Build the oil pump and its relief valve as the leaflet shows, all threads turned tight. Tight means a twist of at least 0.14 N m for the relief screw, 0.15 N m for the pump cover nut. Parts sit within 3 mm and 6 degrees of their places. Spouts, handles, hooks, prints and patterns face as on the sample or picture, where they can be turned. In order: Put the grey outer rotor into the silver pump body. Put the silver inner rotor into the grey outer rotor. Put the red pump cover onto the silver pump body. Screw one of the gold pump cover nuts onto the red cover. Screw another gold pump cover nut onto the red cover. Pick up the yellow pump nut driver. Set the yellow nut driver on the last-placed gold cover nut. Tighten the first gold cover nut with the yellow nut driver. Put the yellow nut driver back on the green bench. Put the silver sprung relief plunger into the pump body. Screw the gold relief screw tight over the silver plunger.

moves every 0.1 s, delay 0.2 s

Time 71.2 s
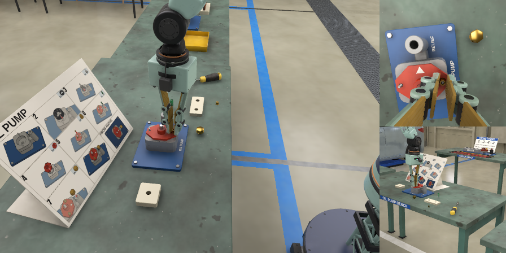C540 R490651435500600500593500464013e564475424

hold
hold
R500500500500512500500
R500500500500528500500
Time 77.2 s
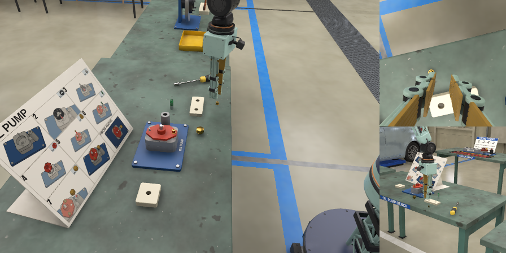C540 R530654495500600499456499410028e584469465

R501505502
hold
hold
hold
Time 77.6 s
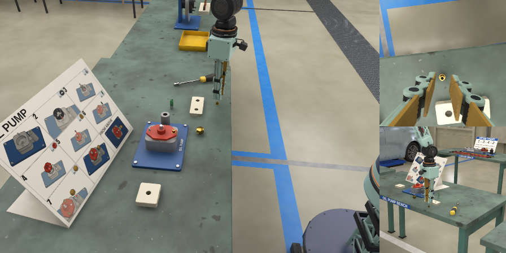C540 R533658499500600499463499407028e583471469

R499501500500496500500
R499502500500491500500
R500503501500484500500
R500504501500476500500
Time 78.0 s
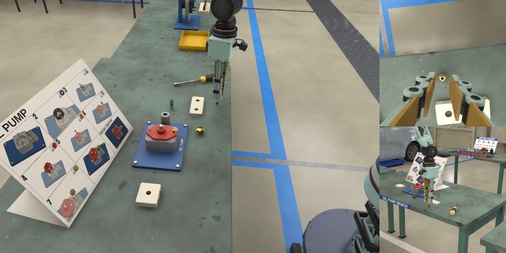C540 R533658499500600500465500406028e583472469

R499505500500471500500
R499505500500468500500
R500504500500466500500
R500505500500466500500
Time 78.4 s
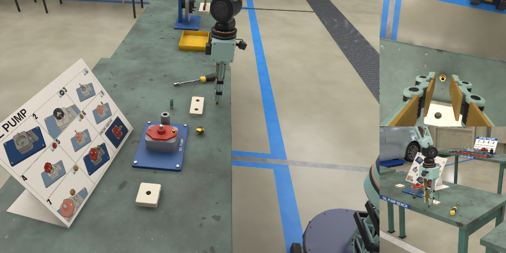C540 R533660500500600500499500400028e582473470

R500505500500468500500
R500505500500471500500
R501508500500478501500
R500510500500486501500
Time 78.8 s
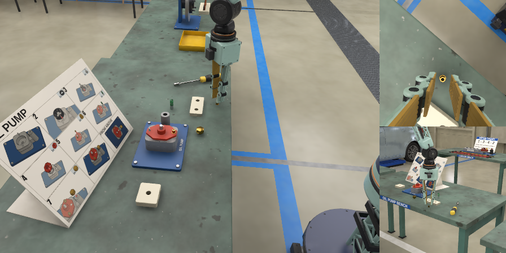C540 R533662500500600500543500410028e581474470

R500510500500493500500
R500507500
R500504500
hold
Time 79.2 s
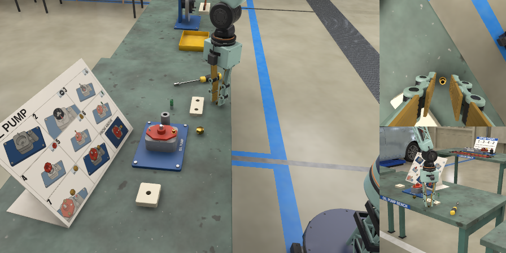C540 R533666500500600500568500426028e579477471

R500500500
hold
R500500500500500500472
hold
hold
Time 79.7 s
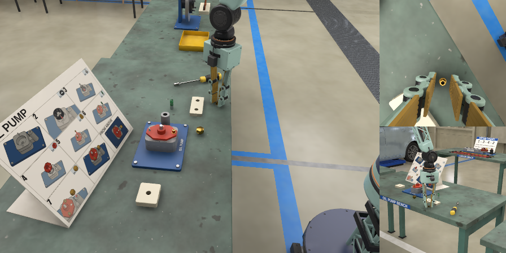C540 R533667500500600500568500427028e579478472

hold
hold
hold
R500499500
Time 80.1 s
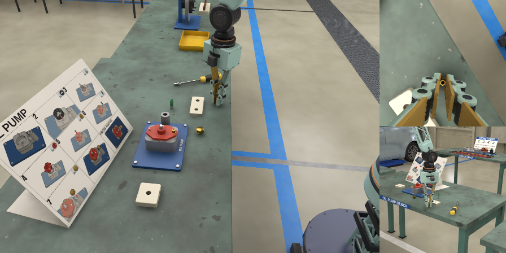C540 R533667500500600500568500427009e579478472

R499493499
R497485497
R488476488500497500500
R477472477500491500500
R469475468500483499500
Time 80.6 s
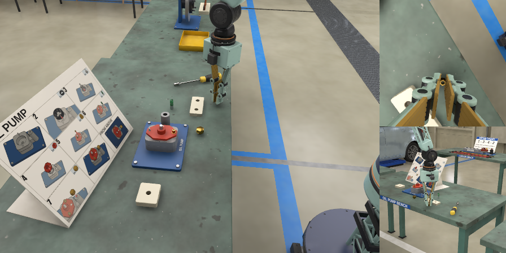C540 R532665499500600500568500427009e580475470

R464480463500476499500
R460484460500472500500
R460486459499472501500
R460488460499472501500
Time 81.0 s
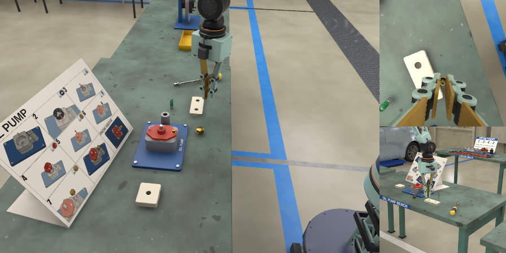C540 R519653487501600501584500445009e578470458

R460488460498472501500
R460488460498472501500
R460487461499472501500
R460487460499472501500
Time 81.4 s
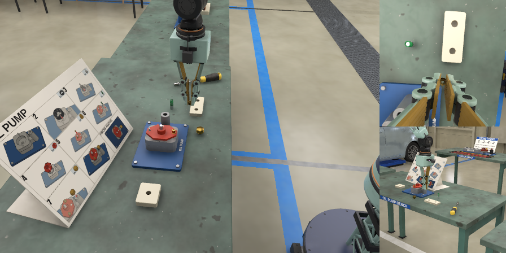C540 R504647471501600501598499481009e572472444

R461489460499472501500
R461494461499475501500
R463499463499479502500
R470508470499486502500
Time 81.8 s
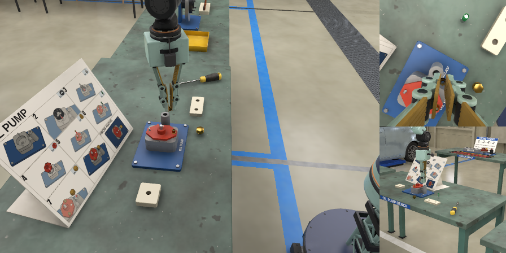C540 R483641452502600501596498530009e565475432

R480516480499493502500
R490518490
R497515498
R500508501
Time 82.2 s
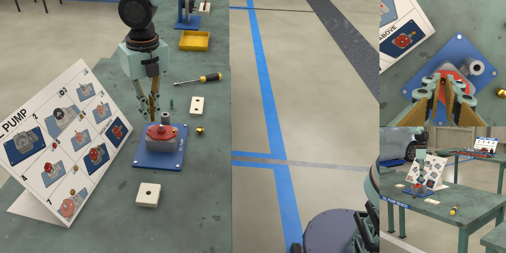C540 R471642439502600502587498550009e558483424

hold
R501500501
hold
hold
